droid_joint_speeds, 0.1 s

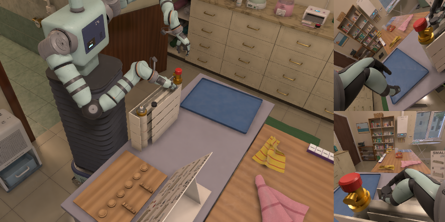R joints 37 22 -45 110 30 -87 133, 496 11 1097, 33 66 -67, 90 -44 0, 11, tips 10 23 104, 12 56 105, 6 37 54. L joints 84 83 -91 122 75 -56 77, 458 259 1139, 0 0 -100, -98 18 0, 23, tips 13 -15 104, 13 -64 105, 5 -37 62. Torso joints 405. Base. Camera 821 -1034 1968, -23 68 -69, 93 36 4

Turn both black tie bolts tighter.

[0.00, 0.00, 0.00, 0.00, 0.00, 0.00, 0.00, 1.00, -0.036, -0.121, 0.060, -0.026, 0.108, 0.070, 0.000, 0.000, 0.000, 0.00, 0.00, 0.00, 0.00, 0.00, 0.00, 0.00, 0.71, 0.000, 0.000, 0.000, 0.000, 0.000, 0.000, 0.000, 0.000, 0.000, 0.000, 0.000, 0.000, 0.00]
